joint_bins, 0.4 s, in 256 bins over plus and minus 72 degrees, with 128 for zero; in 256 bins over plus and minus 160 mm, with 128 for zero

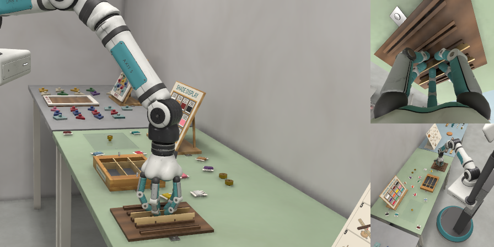R joints 27 70 70 0 40 43, 625 -291 894, 0 0 -100, 33 -94 0, 29, tips 0 -22 146, 21 -7 146, 13 18 146, -13 18 146, -21 -7 147. Torso joints 878. Base. Camera 628 -1532 1394, 4 98 -21, 100 -3 6

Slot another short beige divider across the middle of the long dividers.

128 128 128 128 128 128 41 128 130 128 126 129 128 126 126 128 129 125 128 131 129 128 128 128 128 128
